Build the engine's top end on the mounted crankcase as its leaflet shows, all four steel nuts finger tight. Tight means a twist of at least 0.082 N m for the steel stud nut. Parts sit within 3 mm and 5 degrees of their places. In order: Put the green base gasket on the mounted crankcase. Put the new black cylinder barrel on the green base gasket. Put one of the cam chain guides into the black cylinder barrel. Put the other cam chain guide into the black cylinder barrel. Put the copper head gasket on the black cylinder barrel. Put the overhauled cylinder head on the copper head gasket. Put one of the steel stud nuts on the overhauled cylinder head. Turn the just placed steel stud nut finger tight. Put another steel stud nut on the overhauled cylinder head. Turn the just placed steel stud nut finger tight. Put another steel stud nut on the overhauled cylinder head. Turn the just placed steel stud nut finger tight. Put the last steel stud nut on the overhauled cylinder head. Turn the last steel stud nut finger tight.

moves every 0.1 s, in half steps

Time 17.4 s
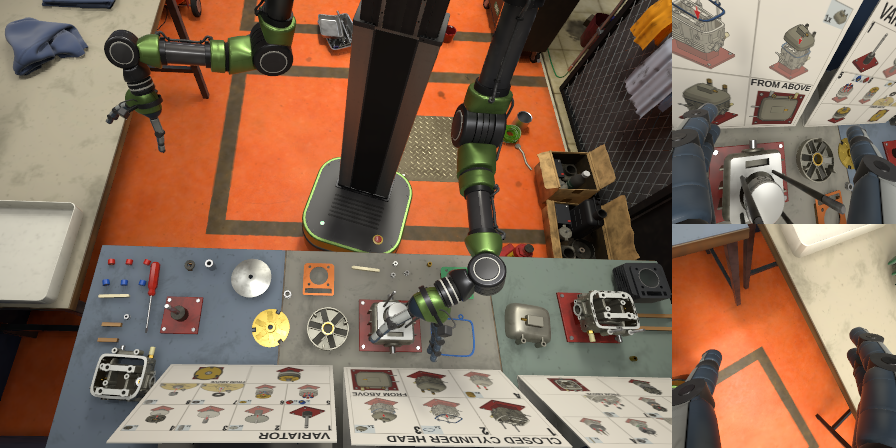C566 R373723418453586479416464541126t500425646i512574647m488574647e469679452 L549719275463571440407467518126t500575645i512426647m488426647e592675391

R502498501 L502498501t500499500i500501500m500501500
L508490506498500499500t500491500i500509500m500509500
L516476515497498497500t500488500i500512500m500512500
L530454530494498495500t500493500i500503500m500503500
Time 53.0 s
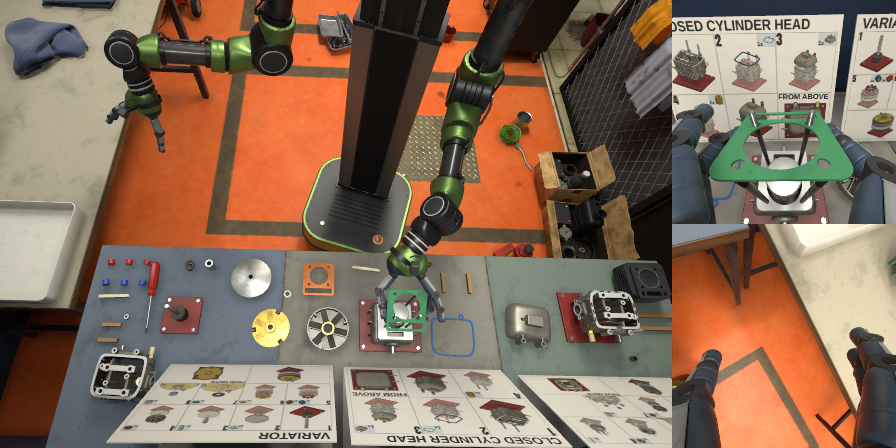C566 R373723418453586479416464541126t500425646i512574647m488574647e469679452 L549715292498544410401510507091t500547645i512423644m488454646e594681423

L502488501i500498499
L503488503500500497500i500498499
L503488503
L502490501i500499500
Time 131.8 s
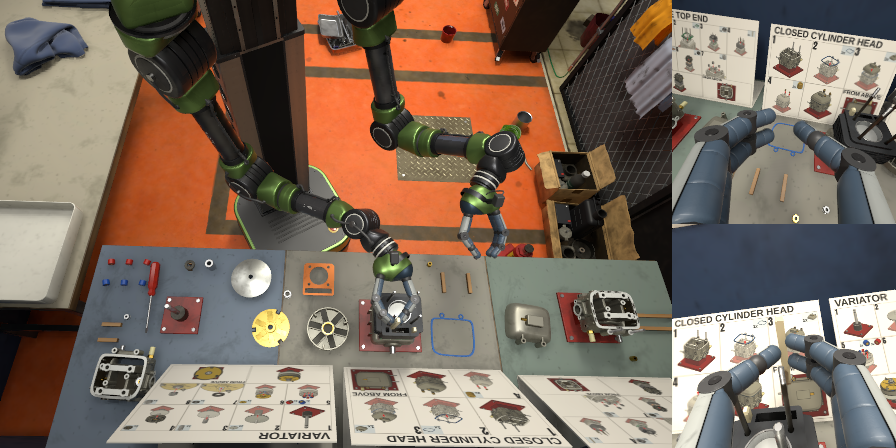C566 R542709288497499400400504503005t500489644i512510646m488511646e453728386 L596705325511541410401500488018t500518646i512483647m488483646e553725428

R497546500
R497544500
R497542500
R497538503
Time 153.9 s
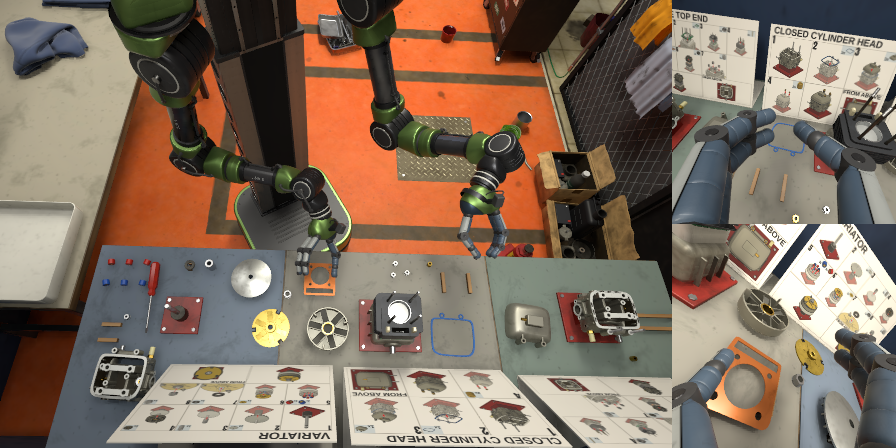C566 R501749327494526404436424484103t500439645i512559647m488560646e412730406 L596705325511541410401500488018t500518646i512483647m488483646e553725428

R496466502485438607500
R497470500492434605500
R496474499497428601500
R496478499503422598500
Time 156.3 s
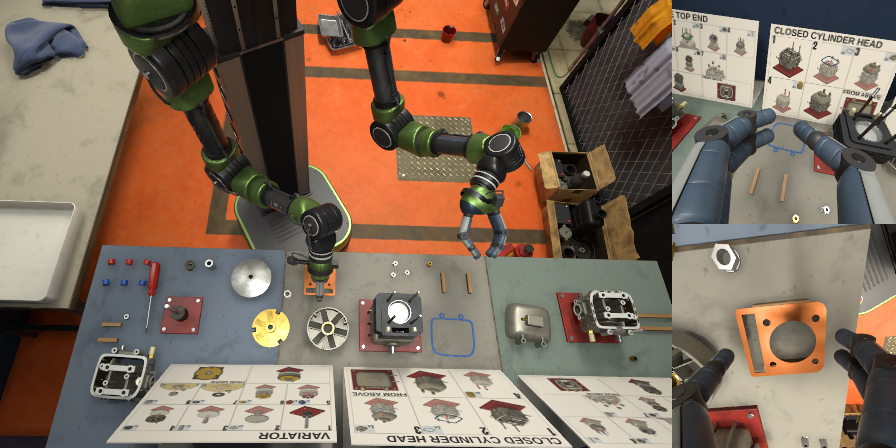C566 R502761326500600500503500600103t500439645i512559647m488560646e437731394 L596705325511541410401500488018t500518646i512483647m488483646e553725428

R497500500500500500500
R497504500
R496508502
R496510502
R496512502
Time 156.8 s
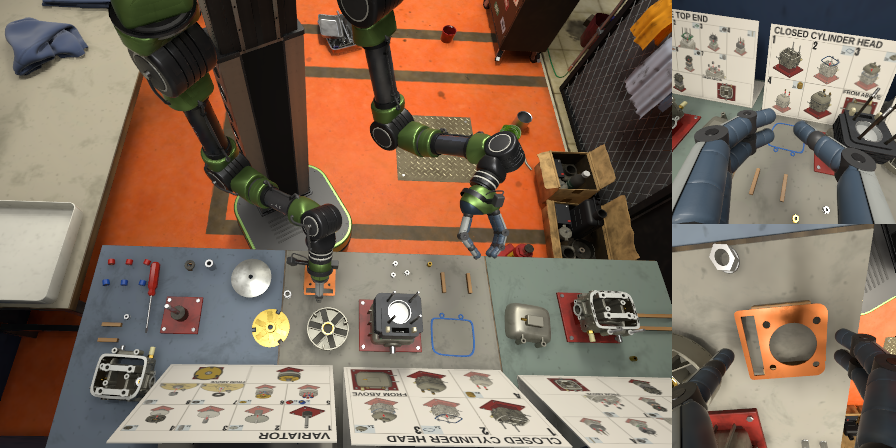C566 R501762326500600500503500600103t500439645i512559647m488560646e437731394 L596705325511541410401500488018t500518646i512483647m488483646e553725428

R497512500
R499512502
R499510502
R499512502
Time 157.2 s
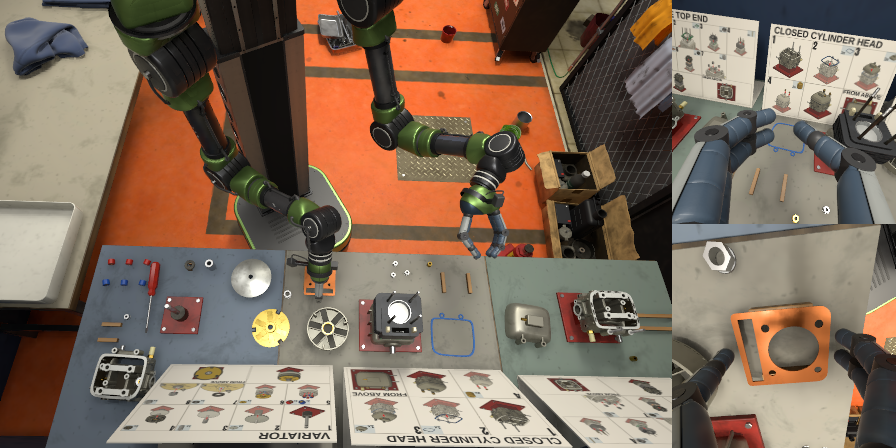C566 R501764326500600500503500600103t500439645i512559647m488560646e436732395 L596705325511541410401500488018t500518646i512483647m488483646e553725428

R499512502
R497512500
R497510500
R497510500
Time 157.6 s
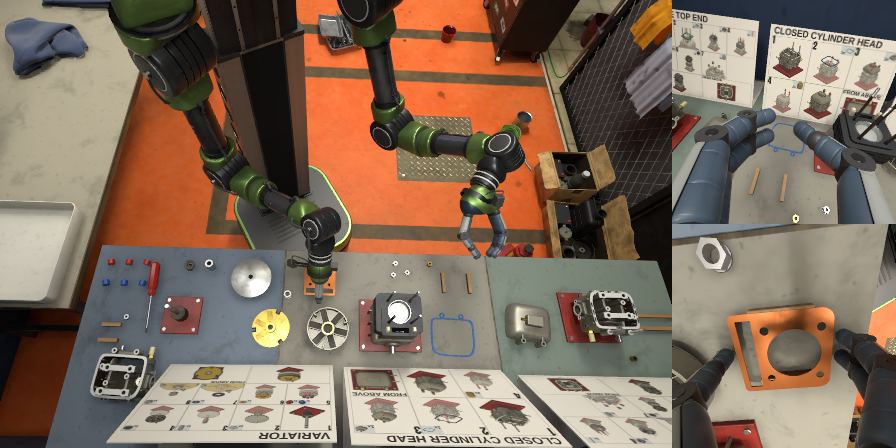C566 R501766326500600500503500600104t500439645i512560647m488560646e436732395 L596705325511541409401500488018t500518646i512483647m488483646e553725428

R499498502
hold
hold
hold
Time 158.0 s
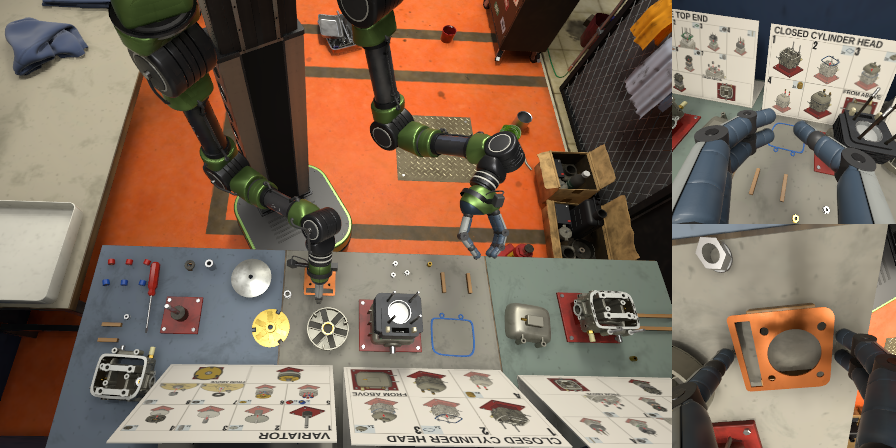C566 R501766326500600500503500600104t500439645i512560647m488560646e436732395 L596705325511541410401500488018t500518646i512483647m488483646e553725428

hold
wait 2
R497496500
hold
hold
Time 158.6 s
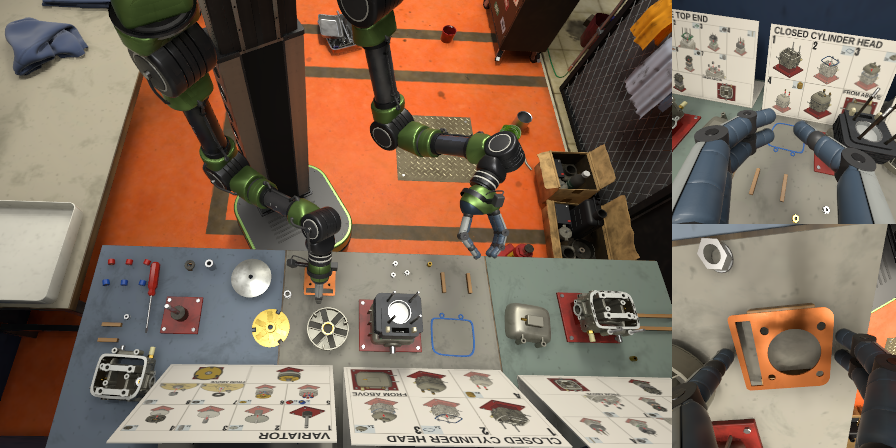C566 R501766326500600500503500600104t500439645i512560647m488560646e436732395 L596705325511541410401500488018t500518646i512483647m488483646e553725428

hold
R499500502t500505500i500496500m500495500
Ri500495500m500494500
Rt500506500i500495500m500494500
Rt500506500i500495500m500494500
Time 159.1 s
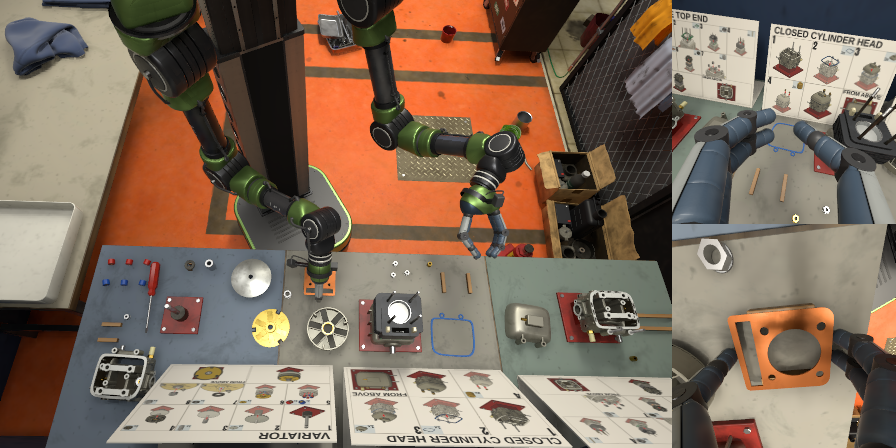C566 R501766326500600500503500600094t500444645i512556647m488555646e436732395 L596705325511541410401500488018t500518646i512483647m488483646e553725428

Rt500502500i500499500m500498500
Rt500505501i500497501m500495501
Rt500506501i500496501m500494501
Rt500507501i500495501
Rt500506500i500495500
hold
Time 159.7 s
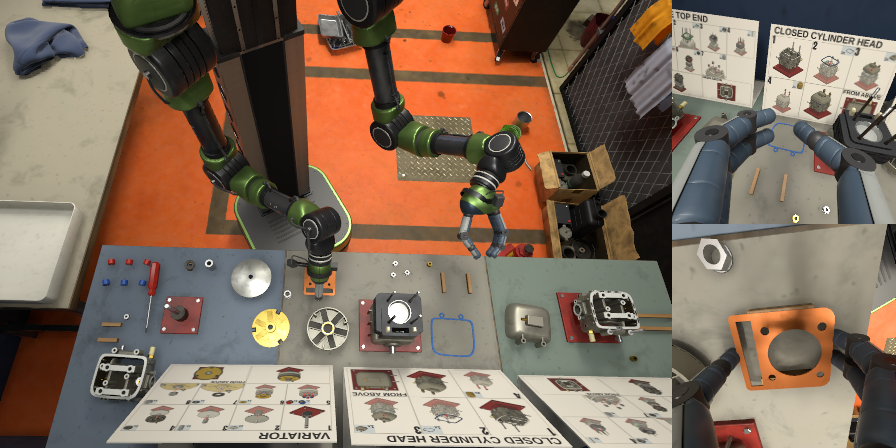C566 R501766326500600500503500600089t500447646i512553647m488553647e436732395 L596705325511541410401500488018t500518646i512483647m488483646e553725428

Ri500496500m500494500
hold
Rt500506500i500495500m500494500
R499496502
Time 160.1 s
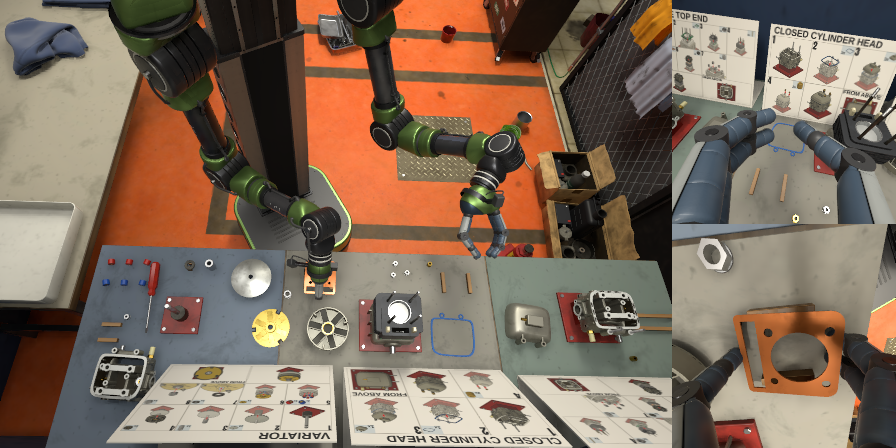C566 R501766326500600500503500600082t500450646i512550647m488549646e436732395 L596705325511541410401500488018t500518646i512483647m488483646e553725428

R499490502t500503500
R499486502t500502500i500498500
R499482502t500501500i500499500m500498500
R499484502m500499500
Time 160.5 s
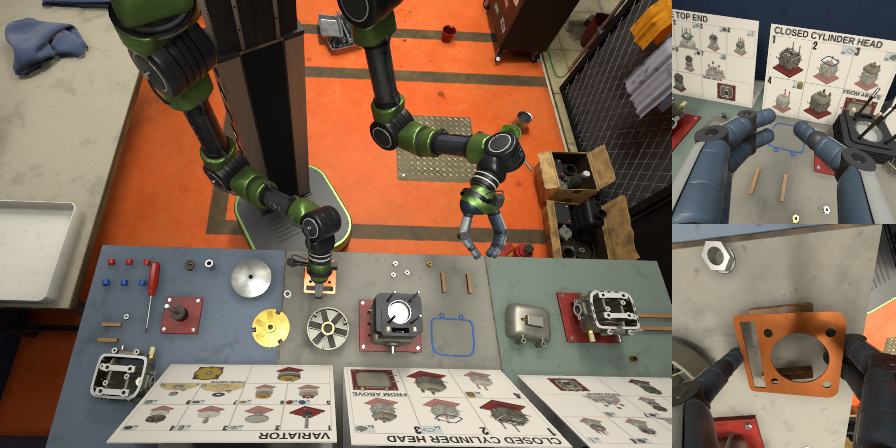C566 R501764326500600500503500600081t500450645i512549647m488548646e436732395 L596705325511541410401500488018t500518646i512483647m488483646e553725428

R500484500
R500488500t500501500
Ri500500499
R497496500i500501500
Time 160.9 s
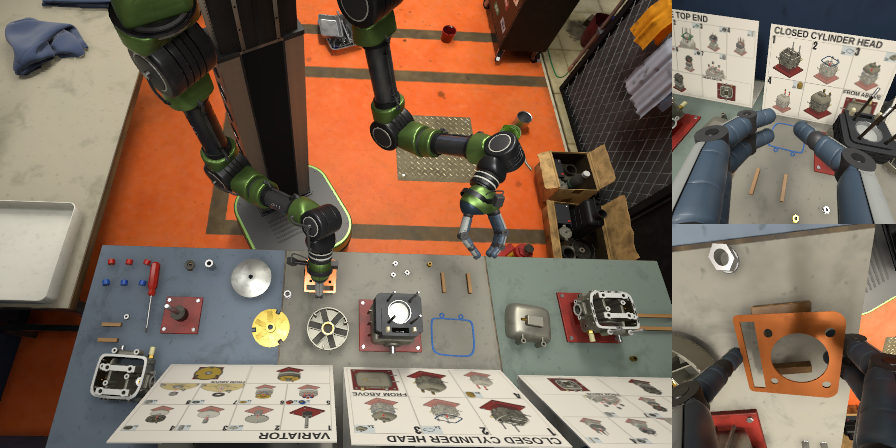C566 R501762326500600500503500600081t500450645i512549647m488548646e437731394 L596705325511541410401500488018t500518646i512483647m488483646e553725428

hold
Rt500501500
Ri500499500
hold
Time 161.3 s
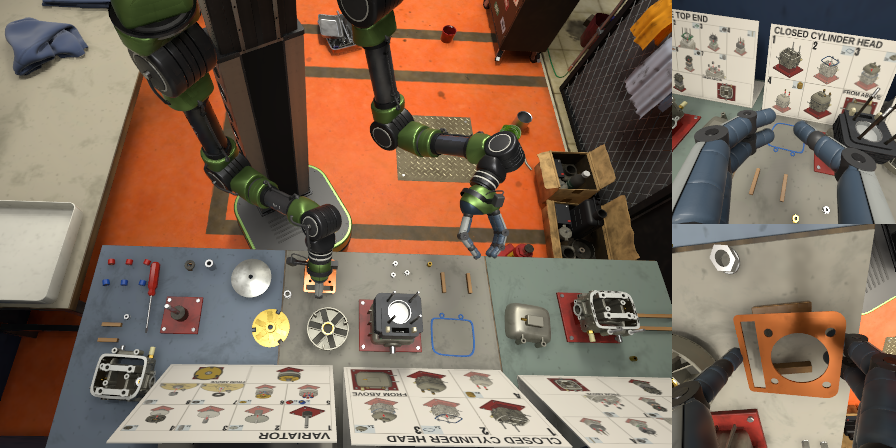C566 R501762326500600500503500600082t500450645i512550647m488548646e437731394 L596705325511541410401500488018t500518646i512483647m488483646e553725428

R499504502
R497510500
R497514500
R496514499
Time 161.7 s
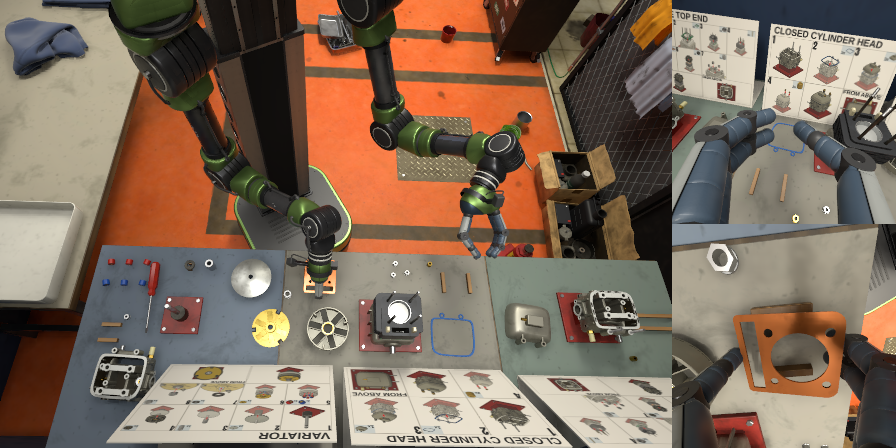C566 R501763326500600500503500600082t500450645i512550646m488548646e436732394 L596705325511541410401500488018t500518646i512483647m488483646e553725428

R496514499
R496512499
hold
hold
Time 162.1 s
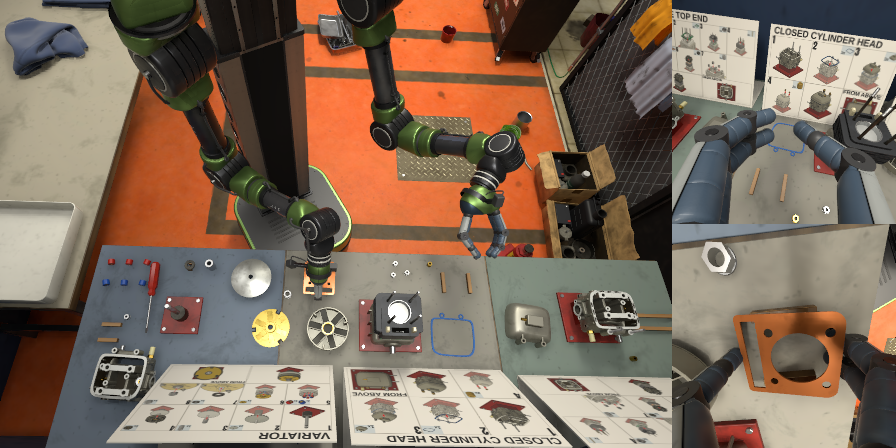C566 R501766325500600500503500600082t500450645i512550646m488548646e436732395 L596705325511541410401500488018t500518646i512483647m488483646e553725428

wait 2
Rm500499500
Rt500501500m500500501
Rt500498500i500502500m500502500
Rt500497500i500503500m500503500
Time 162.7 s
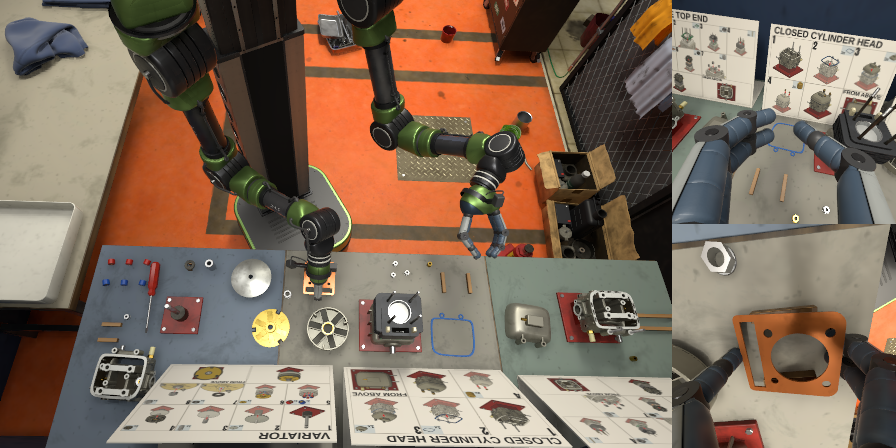C566 R501766325500600500503500600083t500449645i512550646m488549647e436732395 L596705325511541410401500488018t500518646i512483647m488483646e553725428

Rt500495500i500505500m500504500
R499500502t500492500i500508500m500508500
Rt500492500i500508500m500509500
hold
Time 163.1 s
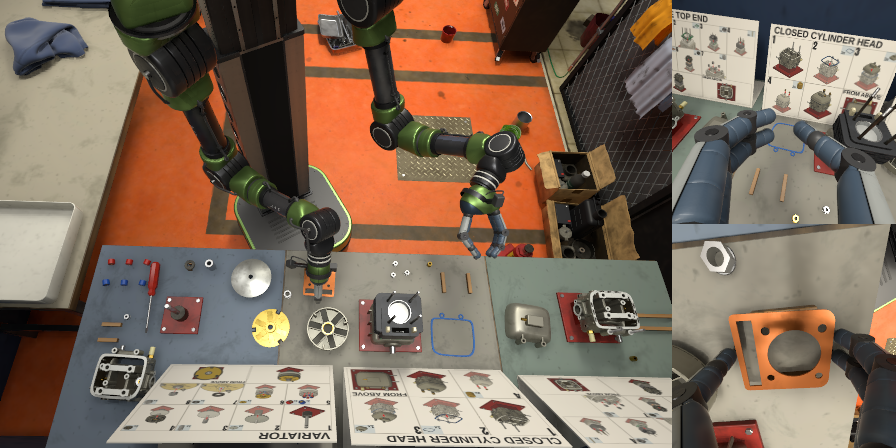C566 R501766325500600500503500600100t500441645i512559647m488558647e436732395 L596705325511541410401500488018t500518646i512483647m488483646e553725428

hold
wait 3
R500496500503504500500
R501496498504508498500
hold
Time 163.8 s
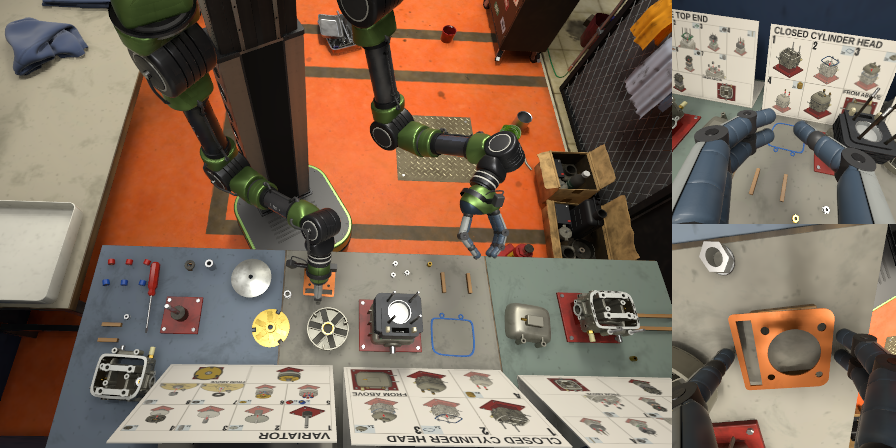C566 R501766325500600501505499600103t500439645i512560647m488560647e436732394 L596705325511541410401500488018t500518646i512483647m488483646e553725428

hold
hold
Rt500504500i500496500m500496500
Rt500505500i500495500m500495500
Rt500505500i500495500
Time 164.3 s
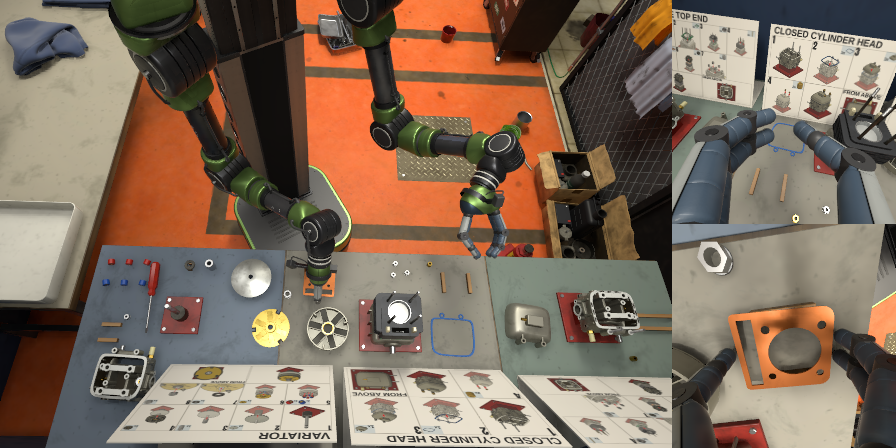C566 R501766325500600502506498600098t500442645i512557647m488557647e437731394 L596705325511541410401500488018t500518646i512483647m488483646e553725428

Rt500505500i500495500m500495500
Rt500501500i500499500m500499500
Rt500505500i500496500m500497500
Rt500506501i500495501m500496501
hold
Rt500506500i500494500m500494500
Rt500506500i500494500
hold
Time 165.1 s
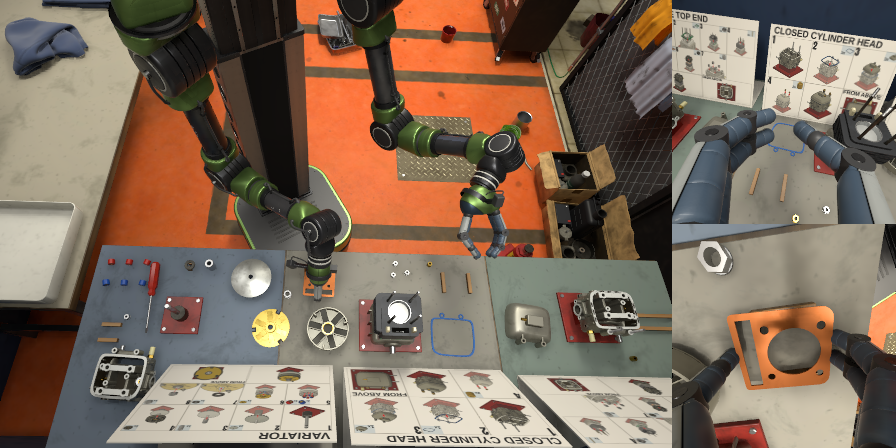C566 R501766325500600502506498600089t500446645i512553647m488553647e437731394 L596705325511541410401500488018t500518646i512483647m488483646e553725428

Rm500496500
hold
R499494502
R499486502i500496500
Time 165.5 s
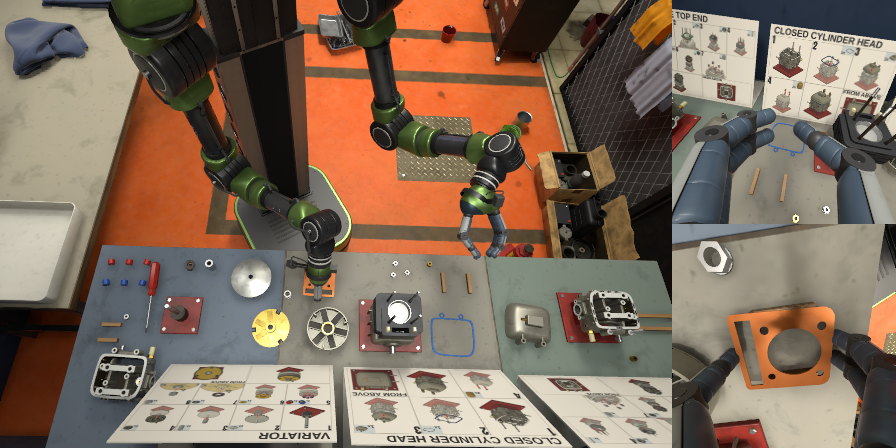C566 R501766325500600502506498600089t500447645i512553646m488553646e437731394 L596705325511541410401500488018t500518646i512483647m488483646e553725428

R499480502t500505500
R499480502i500497500
R497484500
R497490500m500497501
